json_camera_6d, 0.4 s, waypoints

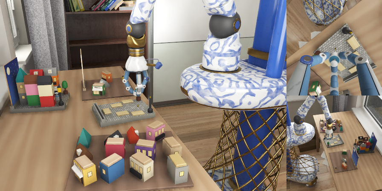R -25 -18 1017, 1 93 38, -75 26 -61, 26, tips 0 -21 147, 18 11 146, -18 11 146. Base. Camera 447, -1 -93 -37
{"arm": {"position": [-0.025, -0.018, 1.017], "rotation": [0.663, 0.278, -0.695, -0.749, 0.258, -0.610], "gripper": 0.026, "thumb": [0.000, -0.021, 0.147], "index": [0.018, 0.011, 0.146], "middle": [-0.018, 0.011, 0.146]}, "base": [0.000, 0.000, 0.000]}

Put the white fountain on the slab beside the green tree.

{"arm": {"position": [-0.022, 0.012, 1.024], "rotation": [0.666, 0.272, -0.695, -0.746, 0.253, -0.616], "gripper": 0.012, "thumb": [0.000, -0.016, 0.145], "index": [0.013, 0.007, 0.144], "middle": [-0.014, 0.008, 0.145]}, "base": [0.000, 0.000, 0.000]}
